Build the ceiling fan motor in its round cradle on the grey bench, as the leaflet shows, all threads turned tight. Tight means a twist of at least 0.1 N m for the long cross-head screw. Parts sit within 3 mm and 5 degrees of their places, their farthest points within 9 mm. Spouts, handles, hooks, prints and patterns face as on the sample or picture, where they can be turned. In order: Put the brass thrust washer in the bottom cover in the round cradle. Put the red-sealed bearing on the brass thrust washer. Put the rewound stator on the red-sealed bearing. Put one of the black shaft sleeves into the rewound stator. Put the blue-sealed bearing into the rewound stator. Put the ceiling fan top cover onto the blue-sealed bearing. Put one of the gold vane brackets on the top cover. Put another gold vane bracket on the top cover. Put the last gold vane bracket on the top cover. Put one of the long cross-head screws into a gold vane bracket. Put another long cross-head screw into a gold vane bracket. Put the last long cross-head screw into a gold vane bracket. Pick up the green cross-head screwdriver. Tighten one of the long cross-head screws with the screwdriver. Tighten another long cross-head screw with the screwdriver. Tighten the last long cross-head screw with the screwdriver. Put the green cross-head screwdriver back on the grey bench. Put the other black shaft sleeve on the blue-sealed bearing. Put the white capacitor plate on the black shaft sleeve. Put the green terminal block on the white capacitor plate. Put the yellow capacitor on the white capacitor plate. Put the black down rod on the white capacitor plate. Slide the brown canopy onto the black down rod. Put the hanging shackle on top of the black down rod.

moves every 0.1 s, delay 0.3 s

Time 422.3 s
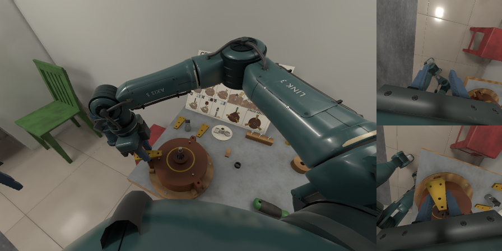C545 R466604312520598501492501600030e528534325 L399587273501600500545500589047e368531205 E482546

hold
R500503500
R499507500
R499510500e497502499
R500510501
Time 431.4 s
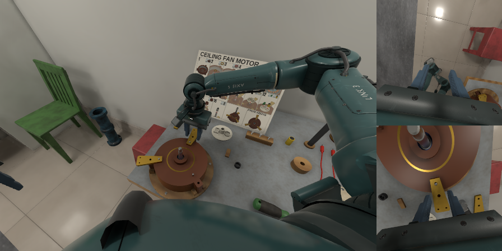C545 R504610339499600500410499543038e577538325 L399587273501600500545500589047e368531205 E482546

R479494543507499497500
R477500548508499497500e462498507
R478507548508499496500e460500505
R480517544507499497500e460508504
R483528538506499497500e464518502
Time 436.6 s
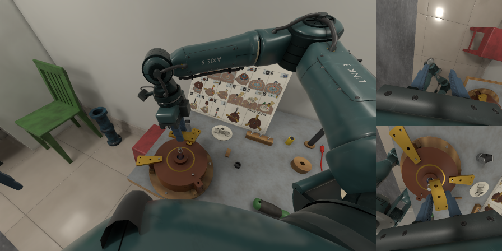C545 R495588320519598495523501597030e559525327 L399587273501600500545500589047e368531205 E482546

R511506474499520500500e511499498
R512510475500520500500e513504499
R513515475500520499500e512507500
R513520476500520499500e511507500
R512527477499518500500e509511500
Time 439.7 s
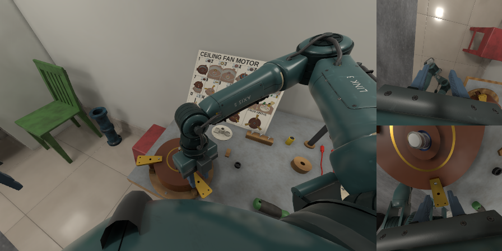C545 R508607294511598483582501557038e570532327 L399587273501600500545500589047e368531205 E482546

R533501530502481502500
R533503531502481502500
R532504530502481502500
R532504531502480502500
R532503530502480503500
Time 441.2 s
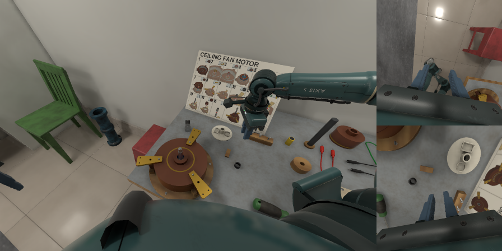C545 R556607340504600500498500600021e614536299 L399587273501600500545500589047e368531205 E482546

R522514520500486502500
R513516512500491501500
R505514505
R501509501
hold
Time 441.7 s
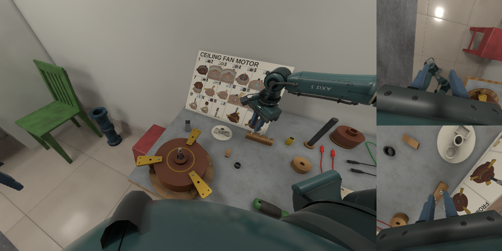C545 R570612353500600500469500595021e617538295 L399587273501600500545500589047e368531205 E482546

hold
hold
R500506500
R501512500
R501513500
R500509500
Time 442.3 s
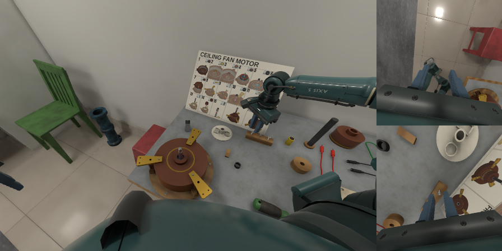C545 R571615353499600500467500594021e616539296 L399587273501600500545500589047e368531205 E482546

R500505500
hold
hold
R499500500501500500479
hold
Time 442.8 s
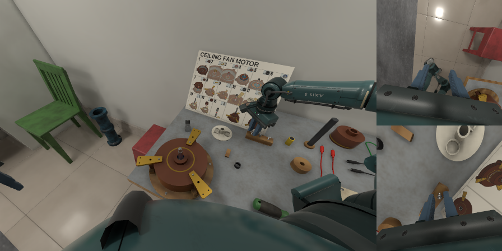C545 R571620353500600500467500594021e616540297 L399587273501600500545500589047e368531205 E482546

hold
hold
hold
hold
R500492500
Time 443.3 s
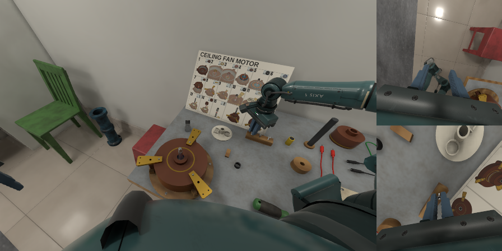C545 R571620353500600501467499594010e616540297 L399587273501600500545500589047e368531205 E482546

R499483500
R496475499500498500500
R493474497500495500500
R484478496500489500500e497491502
R477484495500484500500e493491509
R472489495500481500500
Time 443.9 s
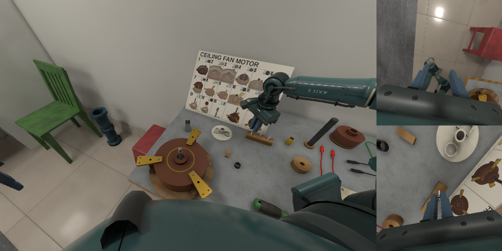C545 R570614353500600501466499594010e617539296 L399587273501600500545500589047e368531205 E482546

R472493494499481500500
R472494494500481500500
R471493494500481500500
R472493494500481500500
R472494494500481500500
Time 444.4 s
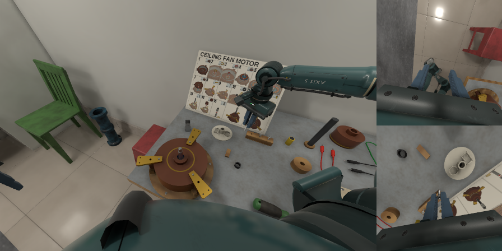C545 R559606351499600501442499581010e613535300 L399587273501600500545500589047e368531205 E482546

R472494494500481501500
R472494494500481501500
R472493494500481500500
R472493494500481500500e482492514
R472494494500481500500e480490514
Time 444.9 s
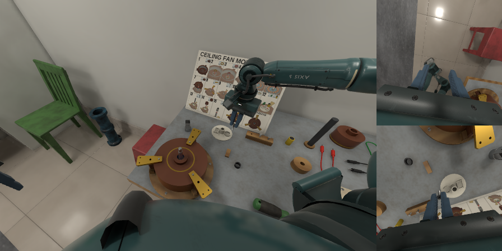C545 R544602347499600501417499556010e607533307 L399587273501600500545500589047e368531205 E482546

R472494494500481500500e479493514
R472493494500481500500
R472493494500481500500
R472494494500481500500
R472494494500481500500
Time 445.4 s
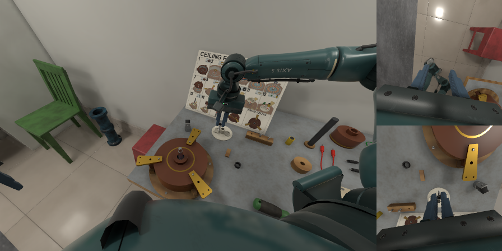C545 R529599344499600501403499524010e597529314 L399587273501600500545500589047e368531205 E482546

R472494494500481501500
R473494494500482501500
R474500494500483500500
R477507495500484500500e477500509
R485512497500490500500e484501506
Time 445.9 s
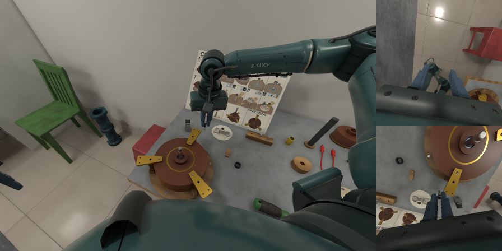C545 R512595340498600500401498486010e584527321 L399587273501600500545500589047e368531205 E482546

R494513499500496500500
R499509500
R500503500
hold
hold
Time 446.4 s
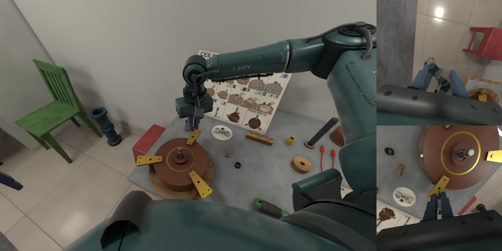C545 R504599338499600500405499467010e577528324 L399587273501600500545500589047e368531205 E482546

R501503500
R501507500499500500500
R501510500
R500509500
R500509500
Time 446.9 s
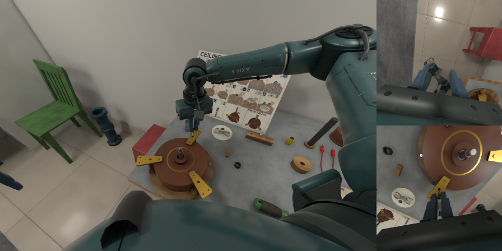C545 R504600338499600500405499467010e577529324 L399587273501600500545500589047e368531205 E482546

R500508500
R500505500
hold
hold
R500505500
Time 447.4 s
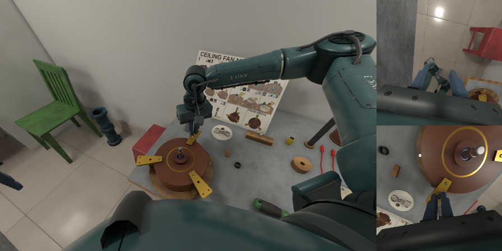C545 R504605338499600499406498467010e577531325 L399587273501600500545500589047e368531205 E482546

R500510500
R500511500
R499509500
R500506500
R500502500
hold
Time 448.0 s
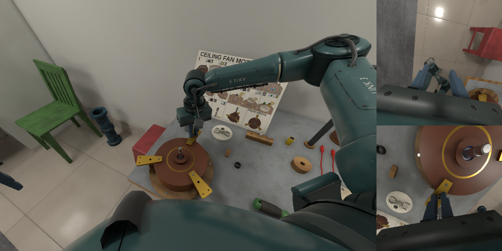C545 R504608338499600499406498467010e576533325 L399587273501600500545500589047e368531205 E482546

hold
R499502500500522499500
R499502500500545499500
R499502500500556500500e499497500
R499501500500557500500
R499501500500557499500
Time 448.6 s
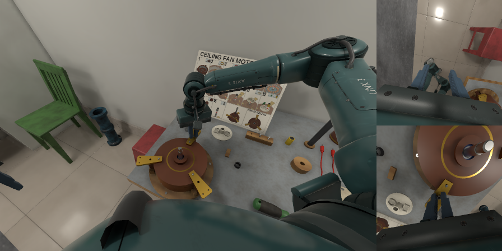C545 R504609338500600499401499487010e576533325 L399587273501600500545500589047e368531205 E482546

R499502500500557500500
R499502500500557500500
R499502500500557500500e498497500
R499501500500557499500
R499501500500557499500
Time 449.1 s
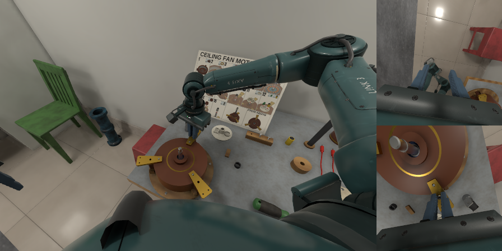C545 R504610338499600499430500571010e575533325 L399587273501600500545500589047e368531205 E482546

R500501500500557500500
R500501500500557500500
R500501500500557499500e499496500
R500501500500556499500
R500501500500556499500
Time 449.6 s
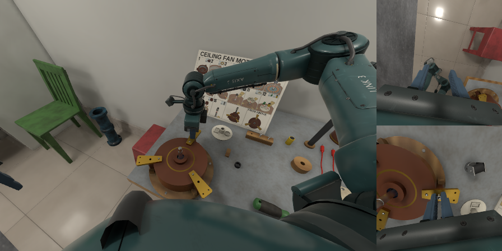C545 R504609339499600499524501597010e575531325 L399586273501600500545500589047e368531205 E482546

R500501500500557499500
R500501500500557499500e499497500
R500501500500556499500
R500501500500556499500
R500501500500556499500
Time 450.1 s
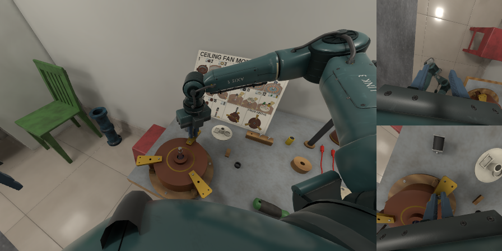C545 R504609339499600499595501530010e575531325 L399587273501600500545500589047e368531205 E482546

R500501500500556499500e498496500
R500501500500557499500
R500501500500557499500
R500501500500553500500
R500501500500533500500
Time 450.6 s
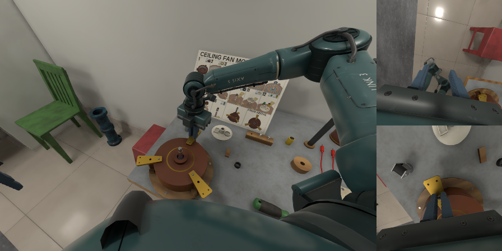C545 R504610339499600499575500434010e574529325 L399587273501600500545500589047e368531205 E482546

R499501500500513500500
hold
hold
R500501500500499500510
R500501500500499500509
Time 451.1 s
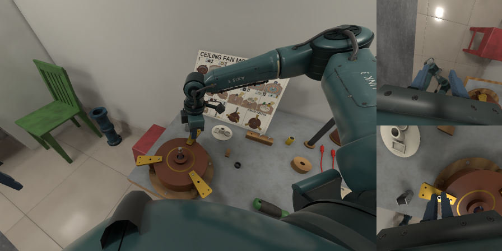C545 R504610339499600499514499401010e574529325 L399587273501600500545500589047e368531205 E482546

R500501500
hold
R499499500
R499495500
R499490500e499493499
R500489500500501500500e501491498
